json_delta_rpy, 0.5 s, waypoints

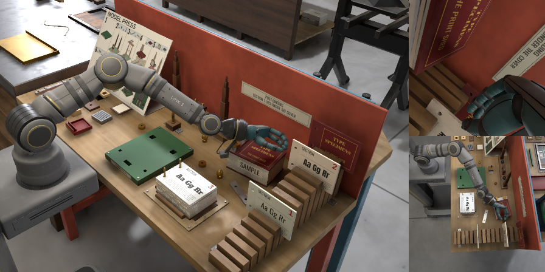R 579 -447 1036, 12 -98 -18, 99 12 -3, 9, tips 13 28 104, 18 50 106, 4 50 105. Base. Camera -235 -948 1765, 56 57 -60, 72 -69 3

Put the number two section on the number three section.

{"arm": {"position": {"x": 2.9, "y": -30.2, "z": 0.2}, "rotation": {"roll": -0.1, "pitch": -1.4, "yaw": 0.1}, "thumb": {"thumb_x": 0.3, "thumb_y": 0.8, "thumb_z": 0.3}, "index": {"index_x": 0.0, "index_y": -0.1, "index_z": 0.0}, "middle": {"middle_x": 0.0, "middle_y": -0.3, "middle_z": -0.1}}}
